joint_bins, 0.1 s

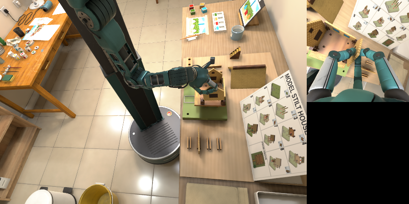R joints -33 1 121 51 -101 74, 339 305 254, 34 49 -81, 82 -58 0, 3, tips 0 -13 153, 7 4 150, -7 4 150. Torso joints 834. Base. Camera 715 -32 975, -55 8 -83, 45 87 -20

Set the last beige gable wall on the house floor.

130 129 124 132 126 124 0 128 128 128 128 128 128 128 128 128 128 128 128 128
